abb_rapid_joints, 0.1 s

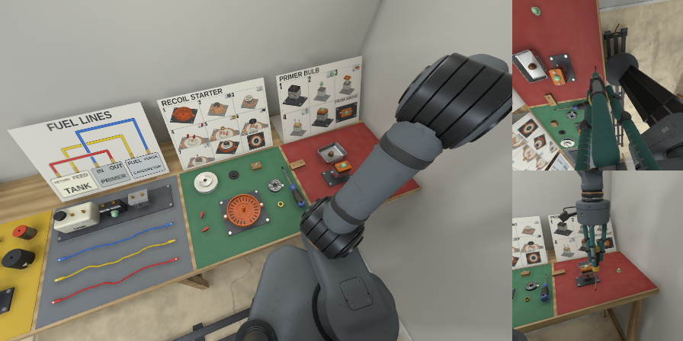R joints -33 63 14 112 -17 64 -30, 463 -70 198, 0 0 -100, -29 -96 0, 33. Torso joints 831. Camera 5 192 772, 51 18 -84, 33 -94 0
MoveAbsJ [-33.4,63.4,13.9,111.5,-17.2,63.8,-30.4], vmax, fine, tool0;
g_MoveTo 32.6;
Set_torso [831.5];

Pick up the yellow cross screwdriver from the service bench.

MoveAbsJ [-31.6,59.3,13.1,109.6,-18.2,67.1,-42.7], vmax, fine, tool0;
g_MoveTo 15.2;
